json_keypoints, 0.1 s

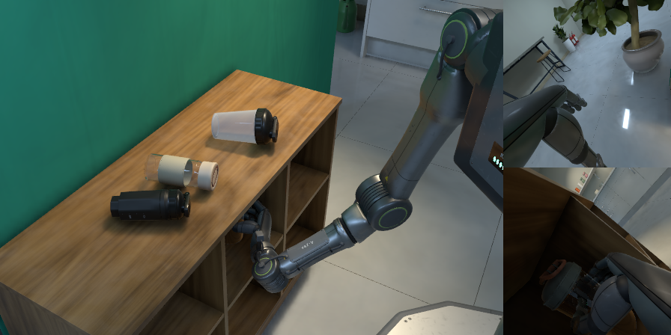R 474 -584 467, 60 -80 -1, -80 -60 1, 75, tips 18 8 148, 24 101 149, 5 101 149, -15 99 144, -33 99 130. L 729 266 799, 0 0 -100, -100 0 0, 114, tips 18 13 147, 25 -124 148, 5 -125 149, -15 -125 145, -33 -123 122. Camera 703 494 1451, -20 -77 -61, -97 25 0
{"right": {"points": [401.3, -488.2, 468.1, 511.5, -555.2, 466.0, 435.9, -612.5, 467.4], "thumb": [18.1, 8.4, 148.0], "index": [24.3, 101.3, 149.1], "middle": [4.6, 100.8, 149.0], "ring": [-14.7, 99.3, 144.4], "little": [-33.0, 98.9, 130.0]}, "left": {"points": [729.1, 265.8, 918.8, 661.8, 266.0, 798.9, 796.0, 266.0, 798.7], "thumb": [17.9, 12.6, 147.0], "index": [25.1, -124.1, 148.4], "middle": [4.8, -124.5, 149.1], "ring": [-14.9, -125.3, 144.6], "little": [-33.4, -123.0, 122.4]}}

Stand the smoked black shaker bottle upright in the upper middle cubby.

{"right": {"points": [402.6, -489.6, 463.3, 507.0, -561.0, 461.0, 443.0, -609.5, 462.0], "thumb": [19.3, 38.2, 144.2], "index": [24.8, 83.8, 148.0], "middle": [4.8, 93.2, 148.0], "ring": [-14.0, 94.5, 143.9]}, "left": {"points": [728.9, 265.9, 918.8, 661.7, 266.0, 798.9, 795.9, 266.1, 798.8]}}
